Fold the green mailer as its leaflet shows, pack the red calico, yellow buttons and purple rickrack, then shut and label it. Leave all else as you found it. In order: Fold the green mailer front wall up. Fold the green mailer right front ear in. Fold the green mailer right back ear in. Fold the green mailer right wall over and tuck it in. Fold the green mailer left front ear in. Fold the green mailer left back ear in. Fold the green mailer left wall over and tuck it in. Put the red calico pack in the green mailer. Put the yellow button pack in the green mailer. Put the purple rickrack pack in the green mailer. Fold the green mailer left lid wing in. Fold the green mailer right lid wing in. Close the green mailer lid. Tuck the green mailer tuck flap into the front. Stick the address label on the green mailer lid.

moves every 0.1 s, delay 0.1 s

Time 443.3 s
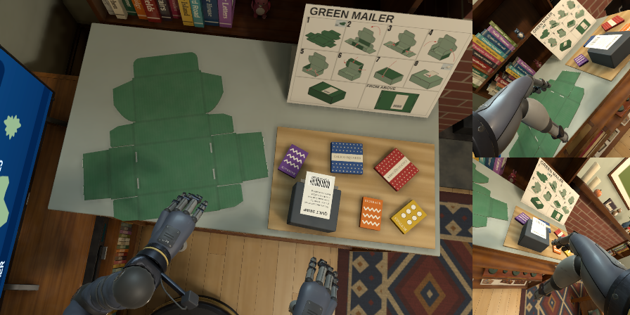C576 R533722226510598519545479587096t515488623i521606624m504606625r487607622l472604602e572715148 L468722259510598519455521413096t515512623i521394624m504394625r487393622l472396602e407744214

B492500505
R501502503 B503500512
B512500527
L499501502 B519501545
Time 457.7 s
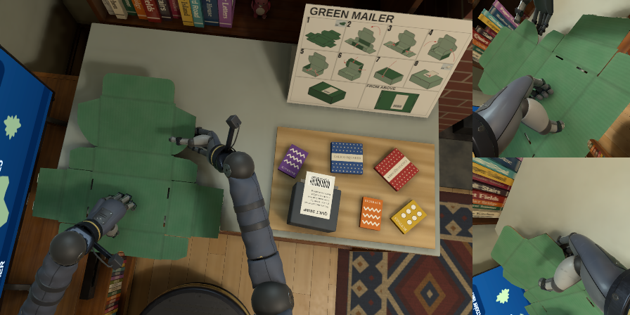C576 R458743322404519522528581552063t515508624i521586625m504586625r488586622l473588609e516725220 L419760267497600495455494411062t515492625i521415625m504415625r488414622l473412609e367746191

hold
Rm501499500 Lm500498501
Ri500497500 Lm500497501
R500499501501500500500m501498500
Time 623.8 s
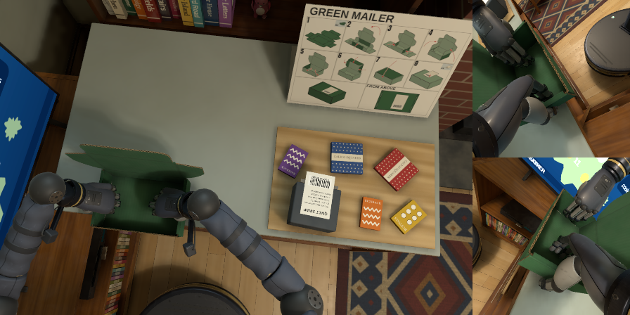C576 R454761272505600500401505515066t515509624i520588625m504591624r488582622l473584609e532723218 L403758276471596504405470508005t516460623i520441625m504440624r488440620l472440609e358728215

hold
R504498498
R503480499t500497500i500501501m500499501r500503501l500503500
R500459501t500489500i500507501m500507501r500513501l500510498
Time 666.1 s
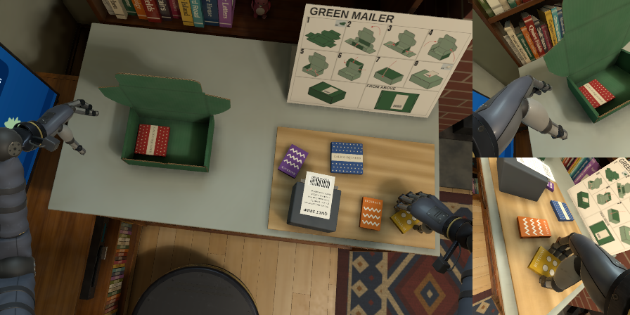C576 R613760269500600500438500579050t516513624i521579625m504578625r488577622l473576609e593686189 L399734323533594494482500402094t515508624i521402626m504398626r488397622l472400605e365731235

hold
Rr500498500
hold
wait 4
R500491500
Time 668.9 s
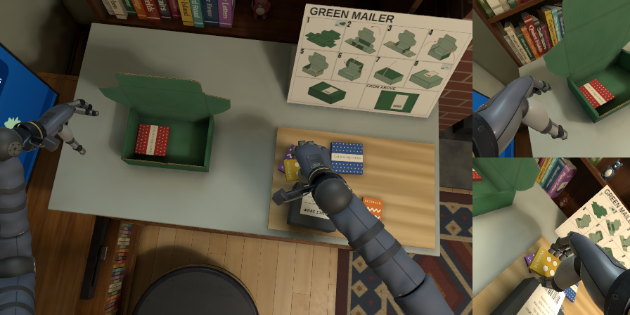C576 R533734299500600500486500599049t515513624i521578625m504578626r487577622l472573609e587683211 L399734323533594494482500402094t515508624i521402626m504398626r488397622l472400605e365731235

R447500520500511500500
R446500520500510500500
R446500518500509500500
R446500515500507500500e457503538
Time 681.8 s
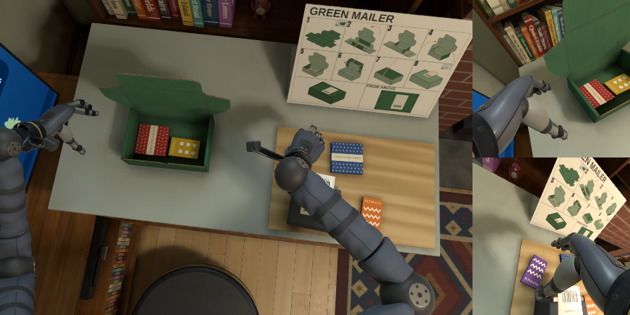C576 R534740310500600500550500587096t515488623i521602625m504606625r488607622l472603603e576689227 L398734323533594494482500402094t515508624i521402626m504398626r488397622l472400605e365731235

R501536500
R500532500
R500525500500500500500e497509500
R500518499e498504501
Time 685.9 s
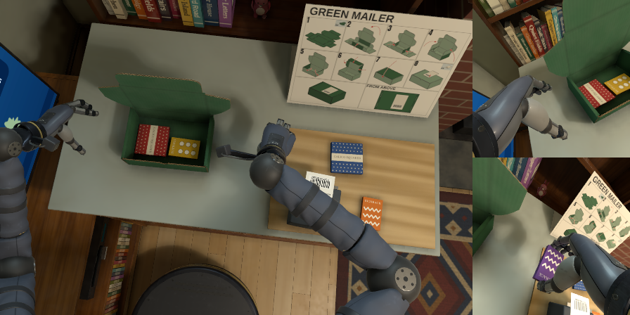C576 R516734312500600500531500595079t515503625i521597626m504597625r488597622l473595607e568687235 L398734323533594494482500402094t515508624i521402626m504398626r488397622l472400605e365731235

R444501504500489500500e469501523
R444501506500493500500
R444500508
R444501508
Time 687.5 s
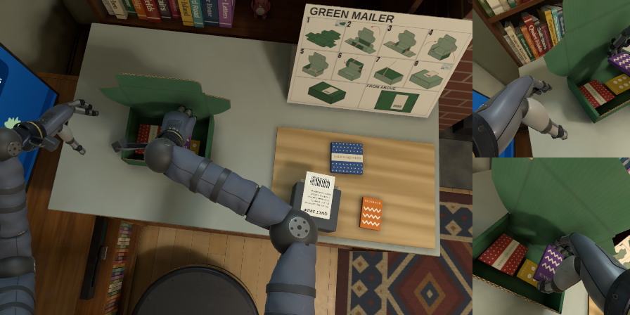C576 R456739321500600500511500599079t515503625i521597626m504597625r488597622l473595607e524690256 L398734323533594494482500402094t515508624i521402626m504398626r488397622l472400605e365731235

R500529499
R500529500
R500527500
R501522500
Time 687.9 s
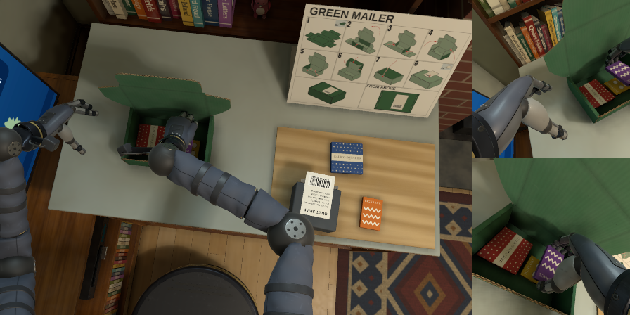C576 R456748321500600500511500599079t515503625i521597626m504597625r488597622l473595607e523696254 L399734323533594494482500402094t515508624i521402626m504398626r488397622l472400605e365731235

R500517499
R500513499e499503499
R500507500
hold
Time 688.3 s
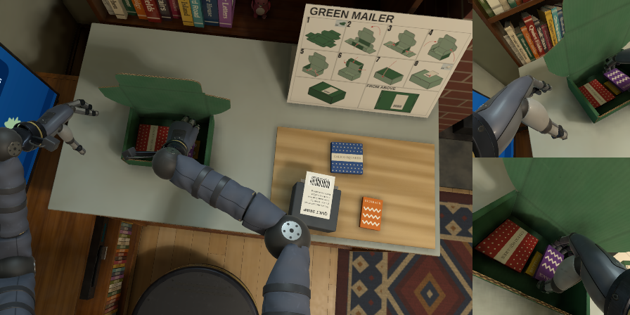C576 R457758321500600500511500599079t515503625i521597626m504597625r488597622l473595607e522699253 L399734323533594494482500402094t515508624i521402626m504398626r488397622l472400605e365731235

hold
Rt499513500i500494501m501495500r500498500
Rt500504500i500498500m500498500r500499500
Rt500499500i500501500m500501500r500501500l500501500
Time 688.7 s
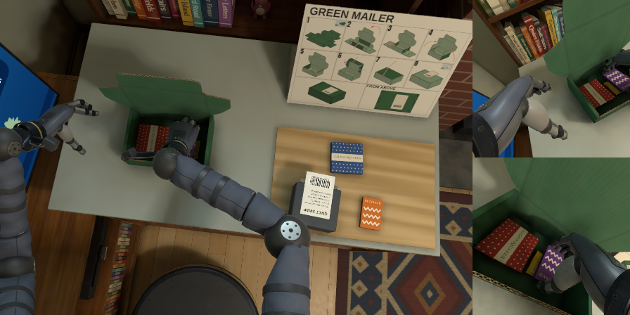C576 R457758321500600500511500599079t515503625i521597626m504597625r488597622l473595607e522699253 L398734323533594494482500402094t515508624i521402626m504398626r488397622l472400605e365731235

Rt500498500i500502500m500502500r500502500l500502499
Rt500497500i500503500m500504500r500504500l500503499
Rt500497500i500504499m500504500r500505500l500504498
Rt500491500i500505499m500506500r500505500l499506497
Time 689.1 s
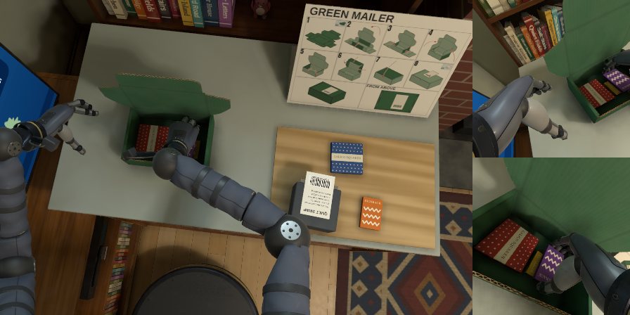C576 R456758321500600500511500599085t515500624i521600626m504599625r488599622l473595607e522699253 L398734323533594494482500402094t515508624i521402626m504398626r488397622l472400605e365731235

Ri500503500m500502500r500502500l499505498
Ri500500501
hold
hold
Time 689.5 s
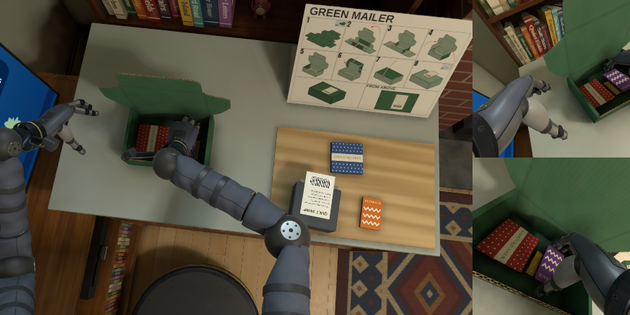C576 R456758321500600500511500599096t515491624i521604625m504603625r488603622l472601604e522699253 L398734323533594494482500402094t515508624i521402626m504398626r488397622l472400605e365731235

hold
R500498500l500502499
R500491500
R500481500
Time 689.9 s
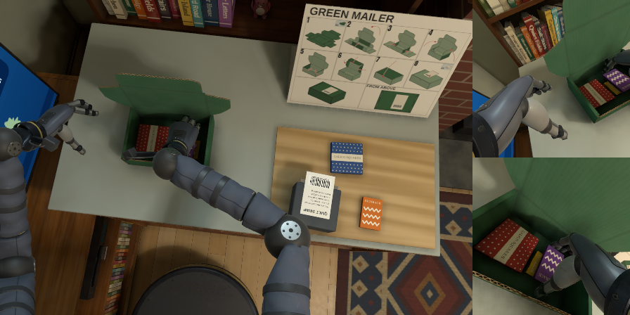C576 R457758321500600500511500599096t515491624i521601626m504603625r488603622l472600605e522699253 L398734323533594494482500402094t515508624i521402626m504398626r488397622l472400605e365731235

R500473500
R500470499
R500471500
R501477500
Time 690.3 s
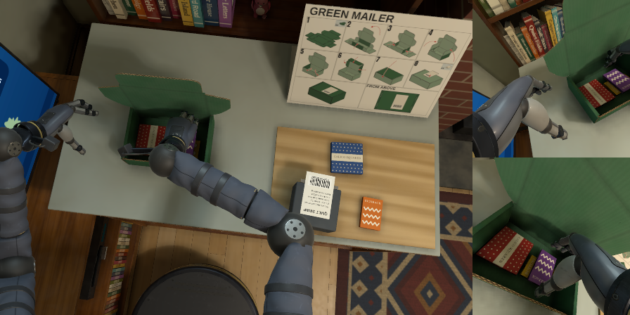C576 R456748321500600500511500599096t515491624i521601626m504603625r488603622l472602604e524695255 L398734323533594494482500402094t515508624i521402626m504398626r488397622l472400605e365731235

R500486500
hold
hold
hold
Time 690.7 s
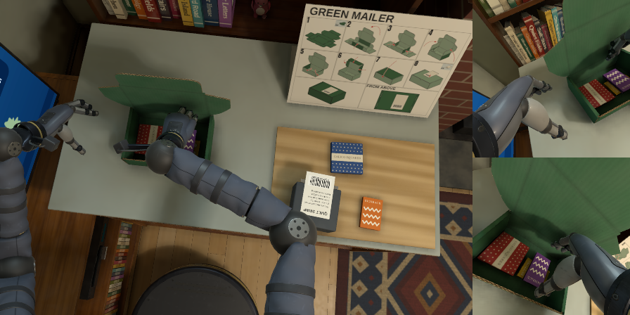C576 R457741321500600500511500599096t515491624i521601626m504603625r488603622l472602603e524692255 L398734323533594494482500402094t515508624i521402626m504398626r488397622l472400605e365731235

R499498498505496501500t500497499i500505498m500503500r500504500l500502499e509498499 L497501503502504497500t500490501i500502499m500508500r500508500l500507503
R498495496509493502500 L494502507504509493500t500487501i500506499m500511500r500512500l500509504
R498492495512491502500l500502499 L492502509505512491500t500488500m500511500r500512500l500505502
R498492494514489502500 L491503512506513490500t500498499m500504500r500505500l500503501
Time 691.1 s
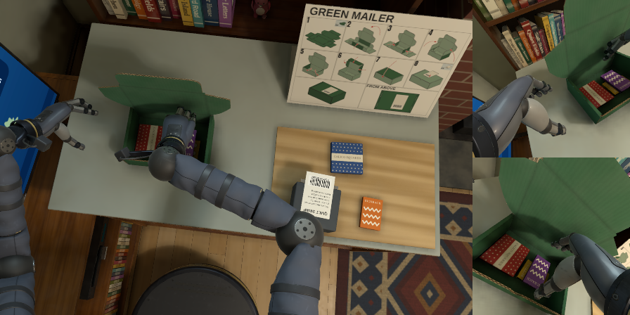C576 R456740321498600509504492600096t515488623i521602625m504606625r488607622l472604603e527692255 L397735325539592494473505404077t515498625i520407627m504406626r488406622l472408608e365731235

R498492494516488502500 L491505520504513489500t500498500m500504500r500503500l500501500
R497492494516488502500 L495506528501512489500t500499500i500503500
R497494495513490502500 L502507532497508492500i501500500m500500499
R498495496511491502500 L509508534494505495500t500492500i500503500m500501500
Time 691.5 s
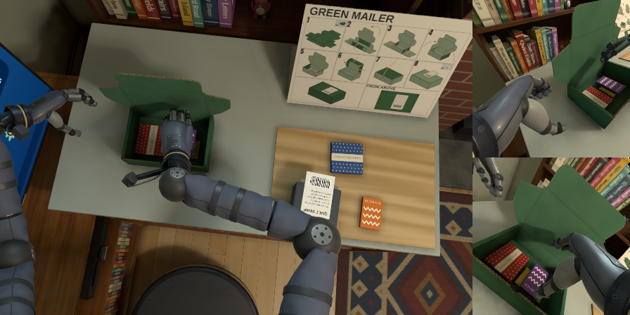C576 R454736319493595530488469594096t515488623i521602626m504606625r488607622l472604602e536694252 L395736334551585489458514410070t515495625i521409626m504411626r488411622l473413610e367725242

R499494496511492502500 L514507531493503497500t500499500i500499500
R499493495512491502500e515504493 L523505518495506499500t500494500i500504500m500504500
R498495495514489503500e515506492 L530503505498508501500t500504500i500502500m500501500
R498502500514489503500 L522502499499506501500
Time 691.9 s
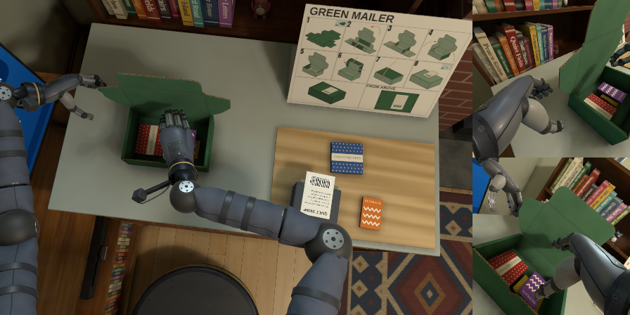C576 R453734318487589543479455587096t515488623i521602626m504606625r488607622l472604602e542696249 L401739344554581478452509413066t515491625i521410626m504412625r488411622l473413610e375711257

R499513505512491502500
R500525511507495501500
R501532514
R501528512
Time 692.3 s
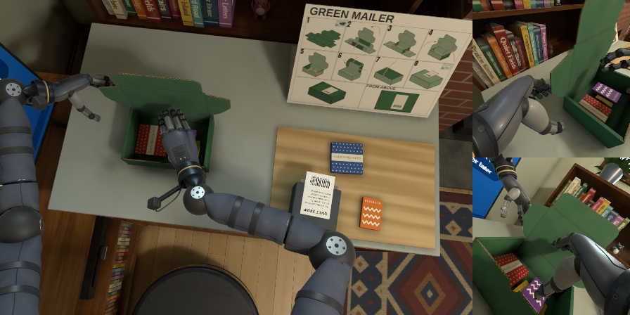C576 R453740321478581555469441575096t515488623i521602626m504606625r488607622l472604602e545703245 L406739343552582475448507415068t515495625i521412626m504412625r488411622l473413610e378710259

R501520507e494508499
R501514504e496505499
R500511502
R500508500
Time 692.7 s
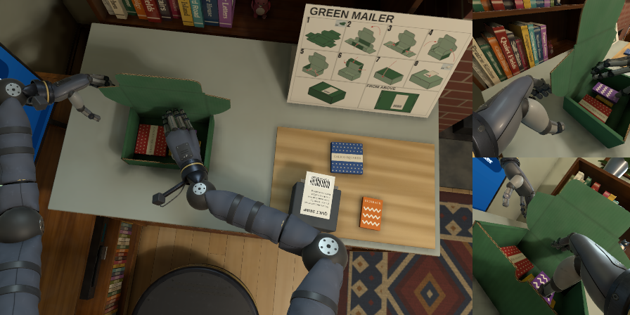C576 R453748324478581555469441575096t515488623i521602626m504606625r488607622l472604602e543707245 L406739343552582475448507415068t515495625i521412626m504412625r488411622l473413610e378710259

R501508501
L500501502500500500500
hold
Rt501498500 L500501501
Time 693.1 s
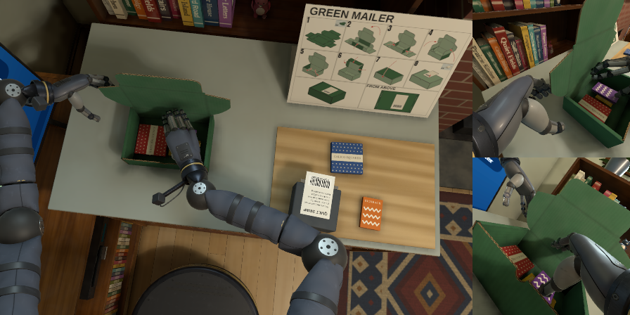C576 R453748324478581554469442575096t515489623i521602626m504606625r488607622l472604602e543707245 L406739343552582475448508415068t515495625i521412626m504412625r488411622l473413610e378710258

hold
Rt501497499 L500501501
hold
Rt501496499 L502501498500499500500
L506503492501499499500
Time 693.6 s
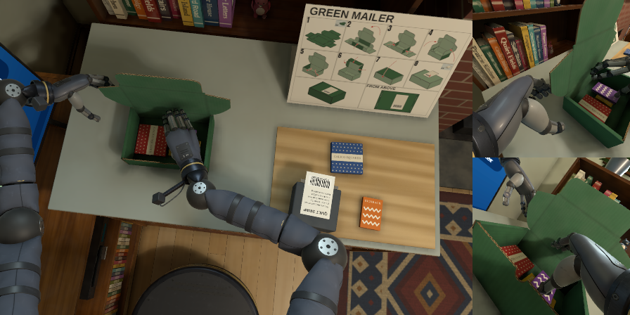C576 R453748324478581554469442575096t515489623i521602626m504606625r488607622l472604602e543707245 L406739343552582475448508415068t515495625i521412626m504412625r488411622l473413610e378710258

L505504487502497500500
Rt501496499 L501504485504496501500
L499503485506495502500
L500503486508494502500
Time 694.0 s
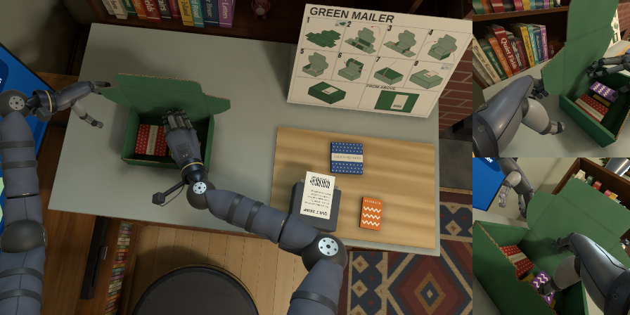C576 R453748324478581554469442575096t515489623i521602625m504606625r488607622l472604602e543707245 L408740338553583481451511413068t515495625i521411626m504412625r488411622l473413610e376720251

Rt500495498 L502502486508494503500
L504501485508495503500i500504500
Rr499501499 L505500485508495503500i501506500
L507499485509495503500i501507500
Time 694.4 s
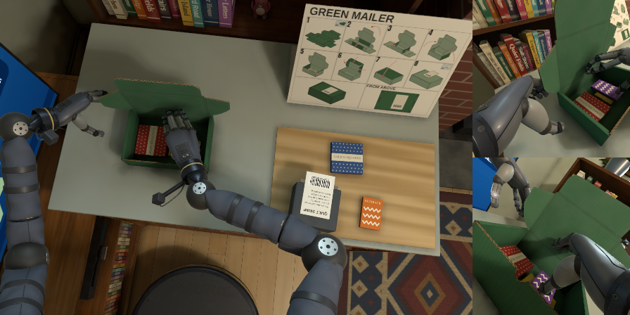C576 R453748324478581554469442575096t515489623i521602625m504606625r489606622l472604602e543707245 L408741332550587496458519411070t515495625i520408625m504412625r488411622l473413610e373731240

Rr498502499 L509498486509495504500i502507500
R502507501 L511497487509496504500
Rr497503499 L513496488509495503500i502506501
Rt501495499 L514495491508495503500e509514484
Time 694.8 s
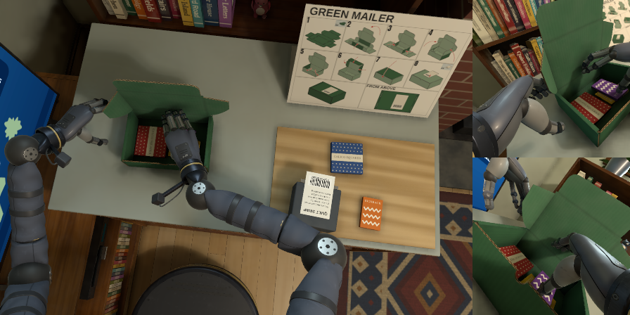C576 R452748324478581554469442575096t515488623i521602625m504606625r489605622l472604602e542707245 L411740327544589511464529411068t515495625i520412625m504412625r488411622l473413610e372738230

Rr497504499 L515495493507495504500
L515495495508494505500i502502500
Rt502495499 L517495496508494504500i502500500
Rr499503500 L519496498508494504500i502499500
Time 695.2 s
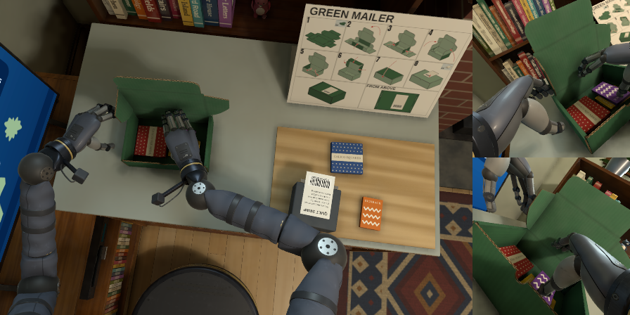C576 R453748324478581554469442575096t515488623i521602625m504606625r487606621l472604602e542707245 L416738324537589526471538412066t515495625i521416626m504412625r488411622l473413610e376744223

L520497501508494504500i501497500
Rr500502500 L519497503508494504500i501496500
L518498504507493504500i501495500
L517499505506492503500i501495500
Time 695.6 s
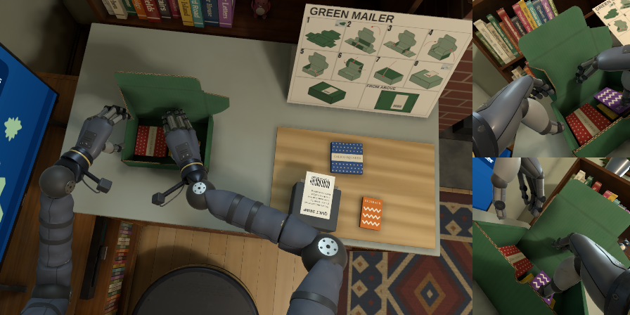C576 R453748324478581554469442575096t515487623i521602625m504606625r486609621l472604602e543707245 L423736323529587539476546415066t515495625i522416626m504412625r488411622l473413610e383747220

Rr501499500 L516500507506492503500i500495500e515504497
Rt502496499r501498500 L516501507506492504500i500495499e509501499
L514502508506491504500i500495499e508501500
L513503509507491503500i500495499e509501500
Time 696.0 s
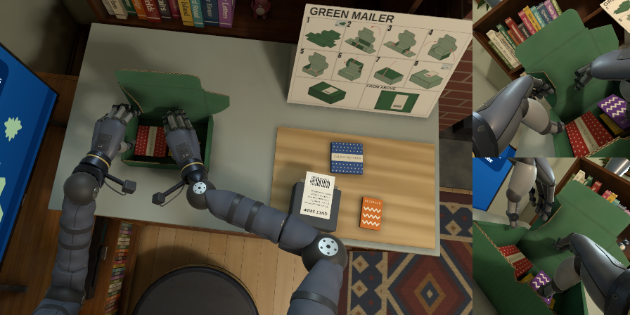C576 R453748324478581554469442575096t516487623i521602625m504606625r487608621l472604602e543707245 L429735326520584550484553417067t515495625i521413626m504412625r488411622l473413610e390749218

Rt501496498 L511503510507492503500e509501500
Rt500496498 L510504510507492503500e510501501
L509503510505494503500e508500503
L507502510503497502500e504498507
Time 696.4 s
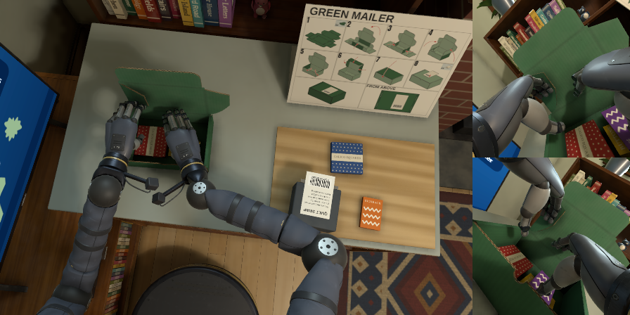C576 R453748324478581554469442575096t516488623i521602625m504606625r487607621l472604602e542707245 L433736329509579560492561421068t515495625i521411625m504412625r488411622l473413610e394750218

L504501509e501497507
Rt500495498 L502502505500499501500i500498501e500498503
Li500499501
Rt500495498 L500501501500500500500
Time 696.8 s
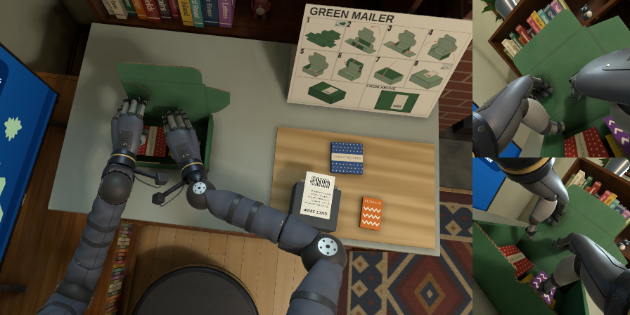C576 R453748324478581554469442575096t516488623i521602625m504606625r487607621l472604602e542707245 L435736332505578563494563423069t515495625i521410625m504412625r488411622l473413610e395749220

Li501500500
hold
Li501500500
Rt500495498
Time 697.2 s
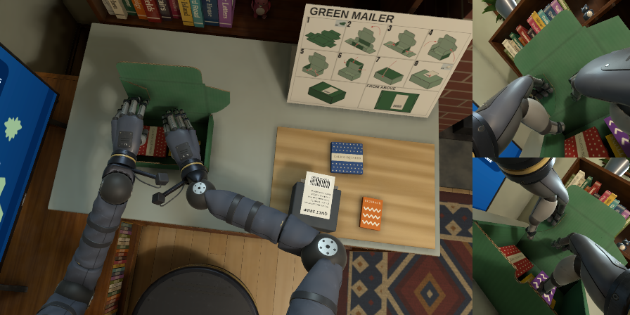C576 R453748324478581554469442575096t515488623i521602625m504606625r487607621l472604602e542707245 L435736332505577563494563423069t515495625i521411626m504412625r488411622l473413610e395749220

Li500500499
Rt499494497 L500502502
Rt499493497
Li499500500
L500501502i500500501
